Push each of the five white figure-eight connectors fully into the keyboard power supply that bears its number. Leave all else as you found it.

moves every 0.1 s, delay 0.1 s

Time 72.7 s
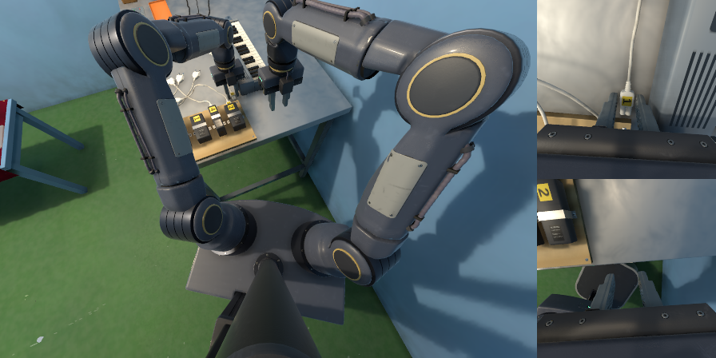C568 R506613356500600500591500541034e551538295 L461642397500600500591500542026e440552328

L498499504
L497500505500500500474
hold
L500499500
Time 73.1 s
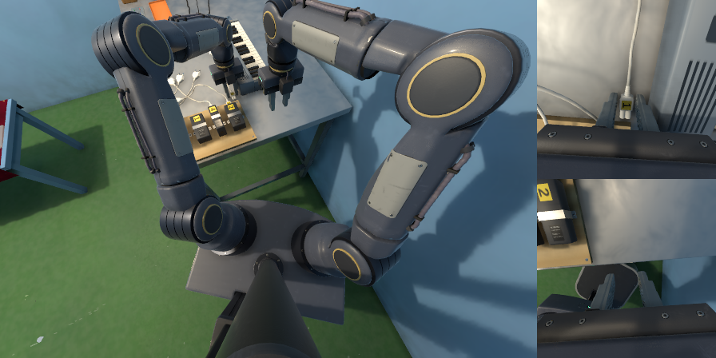C568 R506613356500600500591500541034e551538294 L460643399500600500591500542023e440553329

hold
hold
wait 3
L500490499e496500499
L499480498
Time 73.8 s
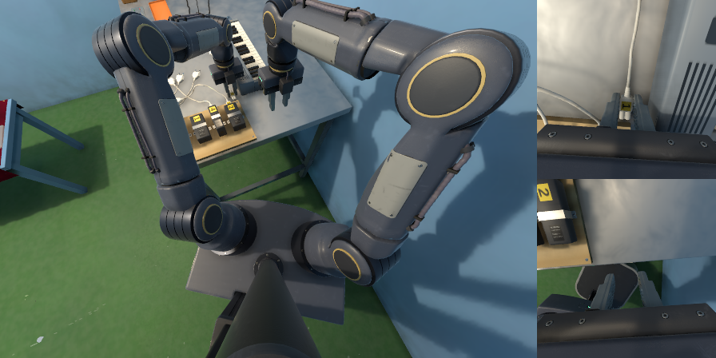C568 R506613356500600500591500541034e551538294 L460642399500600500591500542019e440553329

L494470495
L487466491
L473475484
L461488478
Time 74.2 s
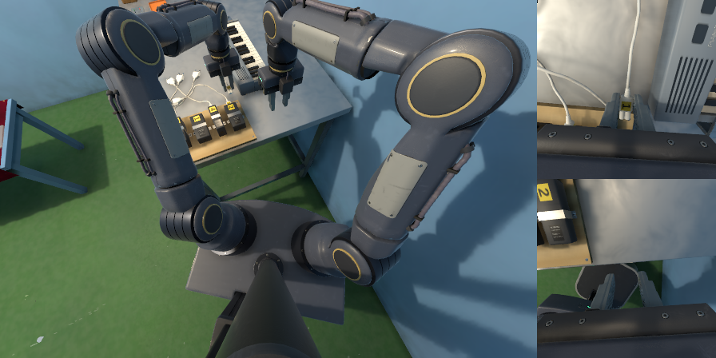C568 R505613356500600500591500541034e551538295 L454630396500600500591500542019e436548323

L455497475
L456500475500501500500
L455502474
L458506474
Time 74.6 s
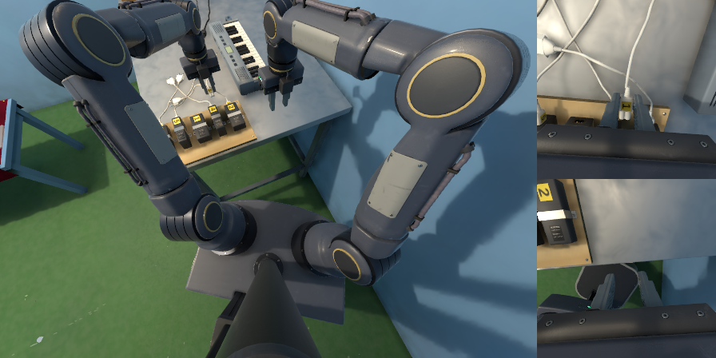C568 R506613356500600500591500541034e552538295 L437630387500600500591500541019e427543312

L468515474
L481521475
L494517478
L502506483
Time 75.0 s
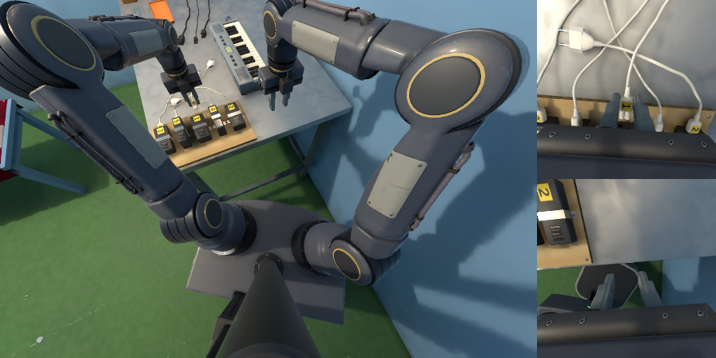C568 R506613357500600500591500541034e552538295 L426636377500600500591500541019e424540307

L503501489
L502499496
L501499499
hold
